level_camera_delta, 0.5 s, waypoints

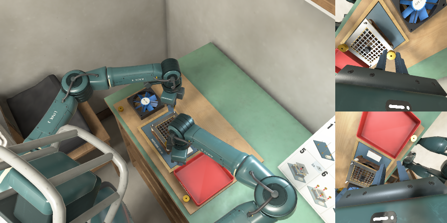R 19 901 391, 0 100 -1, -18 -1 -98, 32. L -9 913 614, 1 100 0, 31 0 95, 23. Base. Camera 1854, -2 84 54, 100 3 0

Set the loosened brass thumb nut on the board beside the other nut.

R455503574500503500500 L413495511501611500495 B500500500
